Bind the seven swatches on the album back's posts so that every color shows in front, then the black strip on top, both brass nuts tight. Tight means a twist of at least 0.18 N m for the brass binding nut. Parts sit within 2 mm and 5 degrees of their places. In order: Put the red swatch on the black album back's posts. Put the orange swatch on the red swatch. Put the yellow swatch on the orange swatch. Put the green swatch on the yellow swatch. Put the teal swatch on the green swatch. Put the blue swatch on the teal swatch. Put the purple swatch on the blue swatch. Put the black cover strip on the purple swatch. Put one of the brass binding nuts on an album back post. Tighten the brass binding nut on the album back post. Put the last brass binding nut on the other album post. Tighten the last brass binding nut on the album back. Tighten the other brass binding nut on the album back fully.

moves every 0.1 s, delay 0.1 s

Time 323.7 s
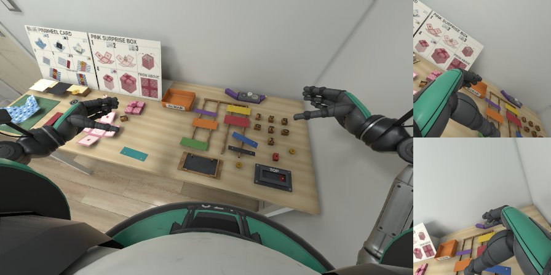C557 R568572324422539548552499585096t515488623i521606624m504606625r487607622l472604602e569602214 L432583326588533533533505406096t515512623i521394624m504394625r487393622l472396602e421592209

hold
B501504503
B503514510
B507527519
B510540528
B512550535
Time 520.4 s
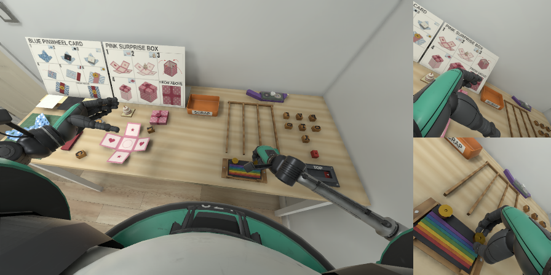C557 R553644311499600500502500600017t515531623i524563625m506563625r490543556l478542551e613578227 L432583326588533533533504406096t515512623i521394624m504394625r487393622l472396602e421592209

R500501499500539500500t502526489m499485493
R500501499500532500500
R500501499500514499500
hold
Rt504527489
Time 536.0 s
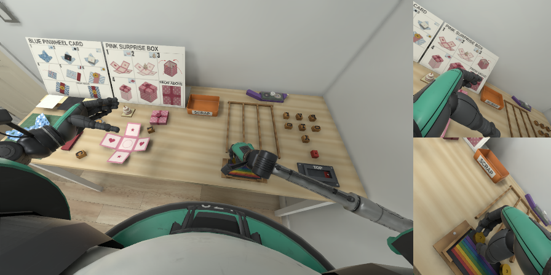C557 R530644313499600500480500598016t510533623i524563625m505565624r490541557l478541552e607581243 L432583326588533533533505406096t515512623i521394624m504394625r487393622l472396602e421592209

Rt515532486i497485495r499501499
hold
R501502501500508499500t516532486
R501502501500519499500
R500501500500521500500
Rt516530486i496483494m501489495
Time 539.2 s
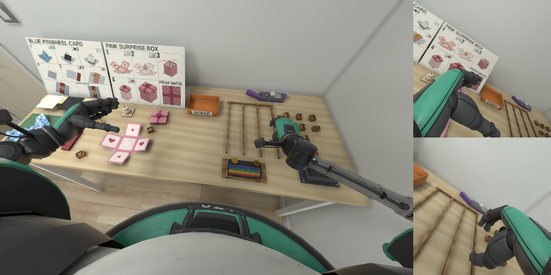C557 R567623334508593537520463591055t515512624i524581626m506582625r490540566l478539560e618569235 L432583326588533533533504406096t515512623i521394624m504394625r487393622l472396602e421592209

hold
hold
hold
hold
hold
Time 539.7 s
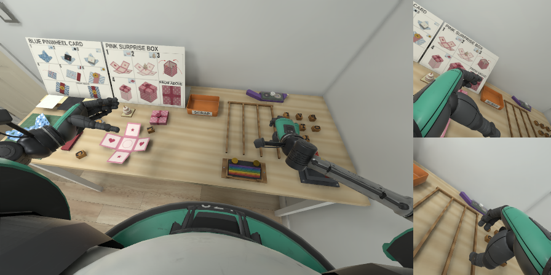C557 R567623334508593537520463591055t515512624i524581626m506582625r490540566l478539560e618569235 L432583326588533533533505406096t515512623i521394624m504394625r487393622l472396602e421592209

hold
hold
hold
hold
hold
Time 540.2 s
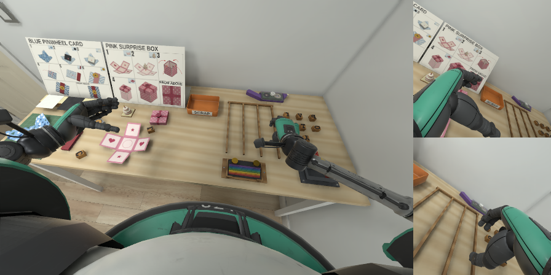C557 R567623334508593537520463591055t515512624i524581626m506582625r490540566l478539560e618569235 L432583326588533533533505406096t515512623i521394624m504394625r487393622l472396602e421592209

done
